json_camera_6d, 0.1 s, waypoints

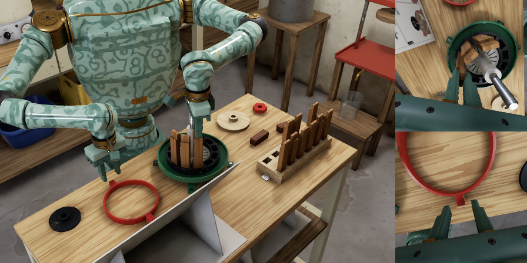R -262 127 1244, 1 79 61, -73 42 -54, 38. L 1 0 1189, 1 79 62, -23 -60 77, 9. Base. Camera 921, -1 -79 -61
{"right": {"position": [-0.262, 0.127, 1.244], "rotation": [0.684, 0.443, -0.580, -0.730, 0.422, -0.537], "gripper": 0.038}, "left": {"position": [0.001, 0.000, 1.189], "rotation": [-0.973, 0.151, -0.177, -0.232, -0.599, 0.767], "gripper": 0.009}, "base": [0.000, 0.000, 0.000]}

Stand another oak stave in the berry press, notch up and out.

{"right": {"position": [-0.262, 0.127, 1.244], "rotation": [0.688, 0.443, -0.575, -0.726, 0.426, -0.540], "gripper": 0.038}, "left": {"position": [0.001, 0.012, 1.198], "rotation": [-0.972, 0.148, -0.184, -0.236, -0.592, 0.770], "gripper": 0.000}, "base": [0.000, 0.000, 0.000]}
